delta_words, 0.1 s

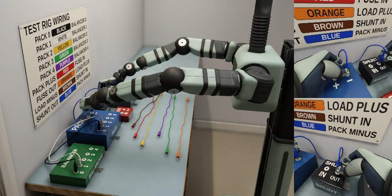R -224 586 1369, -25 71 -66, -96 -8 27, 0, tips 14 31 105, 13 49 106, 5 38 53, -9 36 47. L -244 571 1211, 7 70 71, 99 2 -11, 0, tips 13 -31 105, 14 -50 105, 6 -38 53, -8 -36 47. Base. Camera 678, 0 40 92, 100 -1 0

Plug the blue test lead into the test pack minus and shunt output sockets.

R down 4 near 1 tipaway 0 close 1t500516494i502482493m500499500r500500500 L down 4 tipaway 0 close 1t500486495i502513495m500500500r500500500 B500500500
